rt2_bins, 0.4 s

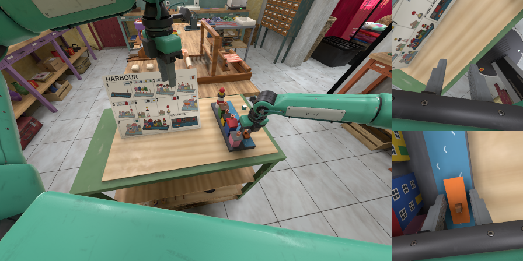R 580 -176 47, 14 6 -99, 30 -95 -1, 36. L 501 148 346, 1 0 -100, -67 -74 -1, 34. Base. Camera 132 10 555, 64 9 -76, 14 -99 0

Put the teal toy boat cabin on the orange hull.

0 129 129 138 126 128 130 171 128 128 128 128 128 128 177 128 128 128
